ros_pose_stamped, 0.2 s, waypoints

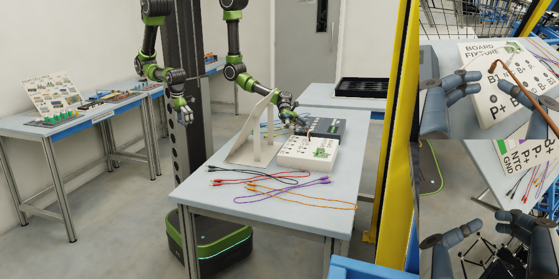R 259 -220 1006, 54 0 -84, 84 0 54, 18, tips 0 -19 130, 12 17 131, -12 17 131. L 575 218 948, 88 -4 -48, 4 -99 15, 24, tips 0 22 130, 12 -19 130, -12 -20 131. Base. Camera 1572 -923 1505, -79 49 -36, 55 83 -7
right_pose: {position: {x: 0.2591, y: -0.2199, z: 1.0062}, orientation: {x: 0.679, y: 0.677, z: 0.201, w: 0.201}}
right_gripper: {position: 0.0185}
right_thumb: {thumb_x: 0.0000, thumb_y: -0.0185, thumb_z: 0.1296}
right_index: {index_x: 0.0115, index_y: 0.0171, index_z: 0.1305}
right_middle: {middle_x: -0.0115, middle_y: 0.0171, middle_z: 0.1305}
left_pose: {position: {x: 0.5748, y: 0.2183, z: 0.9483}, orientation: {x: 0.858, y: 0.052, z: 0.508, w: 0.054}}
left_gripper: {position: 0.0243}
left_thumb: {thumb_x: 0.0000, thumb_y: 0.0219, thumb_z: 0.1295}
left_index: {index_x: 0.0115, index_y: -0.0194, index_z: 0.1304}
left_middle: {middle_x: -0.0115, middle_y: -0.0196, middle_z: 0.1307}
base: {forward: 0.0000, left: 0.0000, turn_left: 0.000}

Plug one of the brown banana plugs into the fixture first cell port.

right_pose: {position: {x: 0.2588, y: -0.2201, z: 1.0062}, orientation: {x: 0.678, y: 0.677, z: 0.201, w: 0.201}}
right_gripper: {position: 0.0189}
right_thumb: {thumb_x: 0.0000, thumb_y: -0.0188, thumb_z: 0.1297}
right_index: {index_x: 0.0115, index_y: 0.0172, index_z: 0.1309}
right_middle: {middle_x: -0.0115, middle_y: 0.0172, middle_z: 0.1309}
left_pose: {position: {x: 0.5227, y: 0.2426, z: 0.9717}, orientation: {x: 0.857, y: 0.052, z: 0.510, w: 0.053}}
left_gripper: {position: 0.0230}
left_thumb: {thumb_x: 0.0000, thumb_y: 0.0209, thumb_z: 0.1295}
left_index: {index_x: 0.0115, index_y: -0.0193, index_z: 0.1303}
left_middle: {middle_x: -0.0115, middle_y: -0.0190, middle_z: 0.1308}
base: {forward: 0.0001, left: -0.0001, turn_left: 0.000}
